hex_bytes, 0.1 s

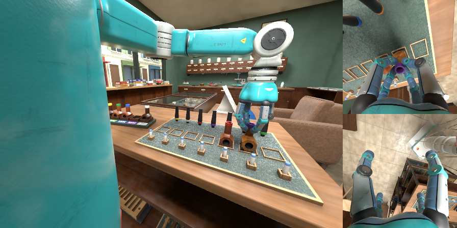R 382 -62 -209, -1 100 0, -53 0 85, 126, tips 0 -73 123, 72 0 123, 0 72 123, -72 0 123. L 230 131 307, 0 100 0, 100 0 -9, 14, tips 0 14 123, 14 0 123, 0 -14 122, -14 0 123. Base. Head 58 16. Camera 1066, 0 28 96, 100 0 0

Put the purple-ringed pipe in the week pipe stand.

8008008008008008000008008008008008008008008008008008008008017FF7218007FB7E8FFF800800800800800800800800800800800800800800800800800
